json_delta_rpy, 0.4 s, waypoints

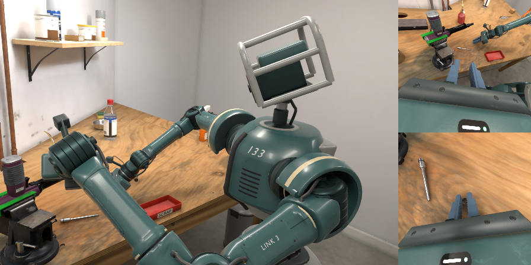R 466 -447 17, 69 4 -72, 9 -100 2, 13. L 538 -12 320, 5 -84 -54, -100 -5 -1, 24. Base. Camera 499 706 636, -32 -90 -28, -95 31 8

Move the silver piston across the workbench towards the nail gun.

{"right": {"position": {"x": 0.1, "y": 0.2, "z": 0.0}, "grip": 0.22}, "left": {"position": {"x": 0.1, "y": 0.0, "z": 0.2}}, "base": {"forward": -0.3, "left": -0.1, "turn_left": 0.0}}
